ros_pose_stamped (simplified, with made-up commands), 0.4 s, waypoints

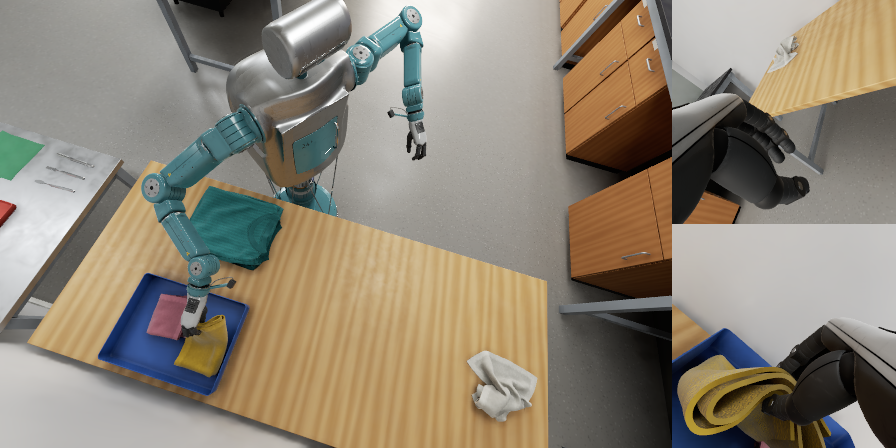R 372 -687 930, 24 -37 -90, 49 -75 44, 9, tips 14 31 125, 21 55 126, 4 55 126. L 353 333 992, 17 -5 -98, -95 26 -17, 29, tips 15 -25 124, 21 -69 125, 4 -69 125. Base. Camera 613 -398 1887, -23 29 -93, 65 76 7
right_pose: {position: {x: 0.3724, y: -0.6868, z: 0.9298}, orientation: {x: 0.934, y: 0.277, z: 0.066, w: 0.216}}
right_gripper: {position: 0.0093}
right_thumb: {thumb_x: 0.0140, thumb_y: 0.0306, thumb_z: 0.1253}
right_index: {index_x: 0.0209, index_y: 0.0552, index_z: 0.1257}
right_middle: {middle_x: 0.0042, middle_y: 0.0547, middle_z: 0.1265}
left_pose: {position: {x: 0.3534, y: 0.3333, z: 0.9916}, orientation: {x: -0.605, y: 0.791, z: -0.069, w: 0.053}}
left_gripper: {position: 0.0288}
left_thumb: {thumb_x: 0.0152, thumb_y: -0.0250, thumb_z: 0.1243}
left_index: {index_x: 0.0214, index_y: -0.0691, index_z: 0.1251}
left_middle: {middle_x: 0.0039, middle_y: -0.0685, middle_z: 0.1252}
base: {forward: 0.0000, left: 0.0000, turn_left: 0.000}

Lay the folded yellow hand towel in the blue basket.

right_pose: {position: {x: 0.3583, y: -0.6662, z: 0.8980}, orientation: {x: 0.941, y: 0.280, z: 0.054, w: 0.179}}
right_gripper: {position: 0.0000}
right_thumb: {thumb_x: 0.0149, thumb_y: 0.0353, thumb_z: 0.1244}
right_index: {index_x: 0.0204, index_y: 0.0520, index_z: 0.1251}
right_middle: {middle_x: 0.0044, middle_y: 0.0517, middle_z: 0.1251}
left_pose: {position: {x: 0.3535, y: 0.3333, z: 0.9915}, orientation: {x: -0.605, y: 0.791, z: -0.069, w: 0.053}}
left_gripper: {position: 0.0293}
left_thumb: {thumb_x: 0.0153, thumb_y: -0.0248, thumb_z: 0.1243}
